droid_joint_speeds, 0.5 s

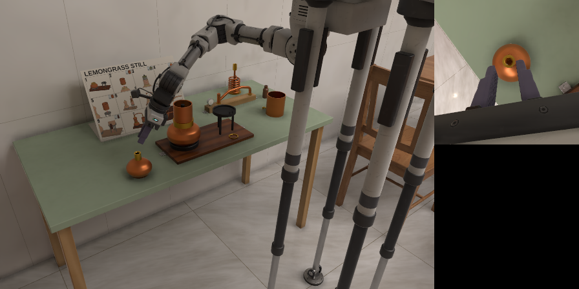R joints -6 92 -106 113 57 -62 -110, 512 486 872, 25 43 -87, 86 -50 0, 28. Torso joints 679. Base. Camera -475 978 1493, 65 -55 -52, -64 -77 1

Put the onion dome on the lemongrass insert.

[-0.06, -0.13, -0.11, -0.14, -0.14, 0.07, -0.01, 0.56, 0.000, 0.000, 0.000, 0.000]
